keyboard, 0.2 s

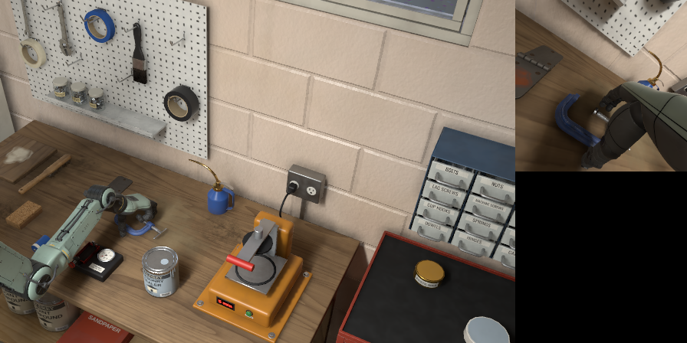R -351 1412 1419, 3 100 4, 64 -5 77, 103, tips 19 -5 149, 30 117 150, 8 117 150, -13 48 80. Camera 1437, 3 63 77, 100 -5 0

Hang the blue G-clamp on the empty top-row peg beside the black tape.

> a2 f4 w3
